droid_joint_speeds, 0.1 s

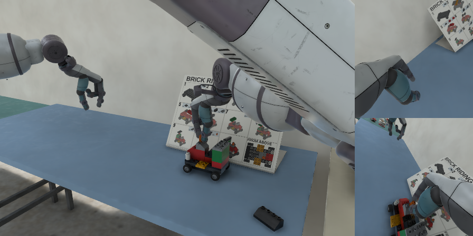R joints 49 45 -54 112 55 -55 -3, 595 -79 119, 3 4 -100, 57 82 5, 3, tips 21 43 153, 24 77 155, 9 56 78. L joints 10 59 -6 120 42 -63 26, 559 403 162, -1 1 -100, -100 10 1, 20, tips 21 -30 153, 23 -86 155, 9 -54 93. Torso joints 535. Base. Camera -119 -468 447, 79 53 -31, 56 -83 -1

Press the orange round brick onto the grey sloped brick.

[0.00, 0.00, 0.00, 0.00, 0.00, 0.00, 0.00, 0.96, -0.002, -0.017, 0.002, 0.000, 0.016, 0.002, 0.000, 0.000, 0.000, 0.00, 0.00, 0.00, 0.00, 0.00, 0.00, 0.00, 0.83, 0.000, 0.000, 0.000, 0.000, 0.000, 0.000, 0.000, 0.000, 0.000, 0.000, 0.000, 0.000, 0.00]
